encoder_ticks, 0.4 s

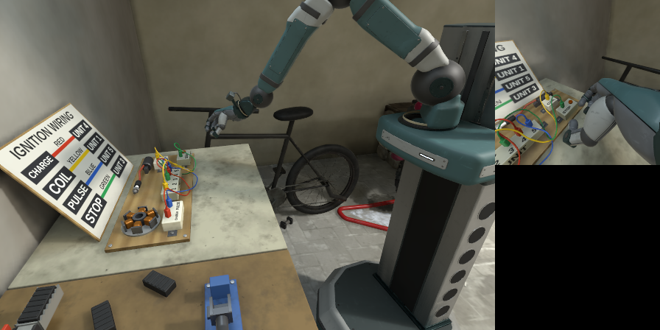R joints 37 42 107 -24 59, 608 -373 963, 70 12 -71, 16 -99 0, 20, tips 17 22 106, 17 71 108, 6 43 74. Torso joints 672. Base. Camera 727 556 1327, -24 -85 -47, -96 29 -5
2474,2526,3261,1772,2719,20,17,22,106,17,71,108,6,43,74,672,0,0,2048

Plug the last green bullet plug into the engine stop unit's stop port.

done
